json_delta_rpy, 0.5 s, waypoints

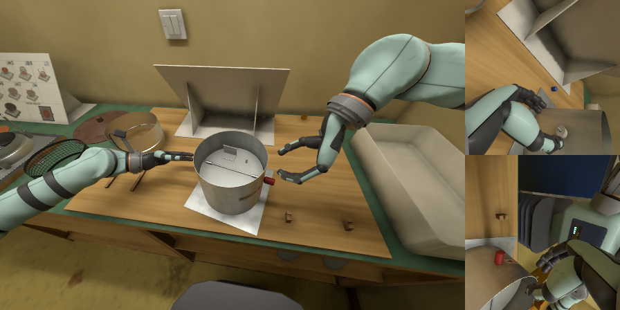R 393 -55 202, 15 77 -63, -93 -10 -34, 30, tips 13 18 105, 18 61 106, 3 61 106. L 462 206 103, 0 -99 10, -71 7 70, 51, tips 13 -7 104, 18 -70 105, 3 -71 105. Base. Head 8 36. Camera 186 14 446, 66 12 -75, 14 -99 -3

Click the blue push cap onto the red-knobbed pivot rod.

{"right": {"position": {"x": 0.2, "y": -0.3, "z": -0.1}, "rotation": {"roll": 0.0, "pitch": 0.2, "yaw": 0.0}, "grip": 0.37, "thumb": {"thumb_x": 0.1, "thumb_y": -0.2, "thumb_z": 0.0}, "index": {"index_x": 0.0, "index_y": 0.1, "index_z": 0.0}, "middle": {"middle_x": 0.0, "middle_y": 0.4, "middle_z": 0.0}}, "left": {"position": {"x": 28.3, "y": 14.1, "z": 10.0}, "rotation": {"roll": 19.8, "pitch": -22.2, "yaw": -23.1}, "grip": 0.43, "thumb": {"thumb_x": 0.0, "thumb_y": -7.5, "thumb_z": 0.1}, "index": {"index_x": 0.0, "index_y": 9.1, "index_z": 0.1}, "middle": {"middle_x": 0.0, "middle_y": 9.3, "middle_z": 0.0}}, "base": {"forward": 0.0, "left": -0.1, "turn_left": 0.0}}
